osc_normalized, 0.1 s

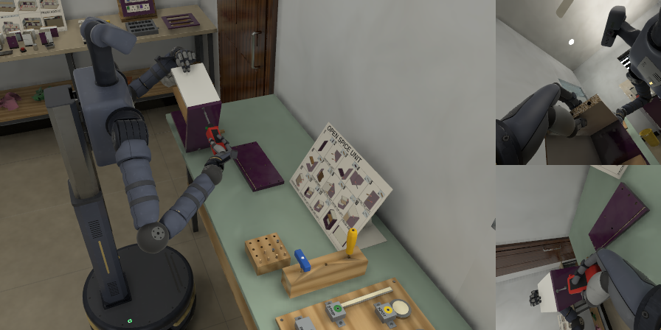R 401 -120 1100, 5 95 32, 74 18 -65, 14, tips -12 30 118, 20 40 116, 7 76 126, -9 87 121, -31 72 109. L 390 236 1209, -5 -93 -38, 3 38 -93, 9, tips 15 -31 124, 23 -55 124, 6 -55 123, -10 -43 56, -22 -42 51. Base. Camera -46 -1446 2086, 31 72 -63, 92 -39 1

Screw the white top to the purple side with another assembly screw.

[0.000, -0.004, 0.000, 0.000, 0.000, 0.000, 1.00, 0.000, 0.000, 0.000, 0.000, 0.000, 0.000, 0.000, 0.000, 0.000, 0.000, 0.000, 0.000, 0.000, 0.000, 0.000, 0.000, 0.000, 0.000, 0.000, 0.000, 0.000, 1.00, 0.000, 0.000, 0.000, 0.000, 0.000, 0.000, 0.000, 0.000, 0.000, 0.000, 0.000, 0.000, 0.000, 0.000, 0.000, 0.000, 0.000, 0.000]
